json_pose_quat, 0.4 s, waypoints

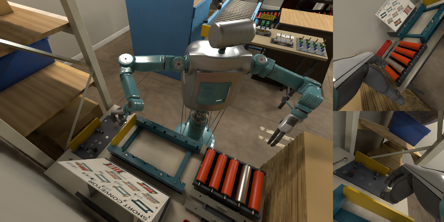R 323 -608 162, 14 -21 -97, -56 -82 10, 26, tips 15 26 124, 22 67 125, 4 67 125. L 480 241 247, 0 0 -100, -70 71 0, 96, tips 15 12 123, 21 -106 124, 4 -106 125. Base. Camera 903 -332 941, -65 2 -76, 2 100 1
{"right": {"position": [0.323, -0.608, 0.162], "rotation": [0.081, 0.949, -0.289, 0.097], "gripper": 0.026, "thumb": [0.015, 0.026, 0.124], "index": [0.022, 0.067, 0.125], "middle": [0.004, 0.067, 0.125]}, "left": {"position": [0.480, 0.241, 0.247], "rotation": [0.001, -0.381, 0.924, -0.002], "gripper": 0.096, "thumb": [0.015, 0.012, 0.123], "index": [0.021, -0.106, 0.124], "middle": [0.004, -0.106, 0.125]}, "base": [0.000, 0.000, 0.000]}

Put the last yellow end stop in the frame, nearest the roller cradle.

{"right": {"position": [0.323, -0.702, 0.150], "rotation": [0.064, 0.953, -0.276, 0.112], "index": [0.022, 0.066, 0.125]}, "left": {"position": [0.480, 0.241, 0.246]}}
